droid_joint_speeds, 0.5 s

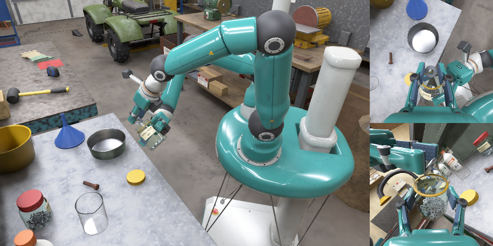R joints -26 69 98 111 78 62, 426 268 126, -6 97 22, 66 21 -72, 70. L joints 4 1 120 -9 29 156, 477 246 179, 49 -19 -85, -37 -93 0, 30. Torso joints 540. Camera 159 933 657, 18 -81 -56, -98 -22 0

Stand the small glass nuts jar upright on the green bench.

[0.00, 0.00, -0.01, -0.01, 0.01, 0.04, 0.37, 0.01, -0.03, 0.05, -0.01, -0.02, 0.01, 0.57, 0.000]
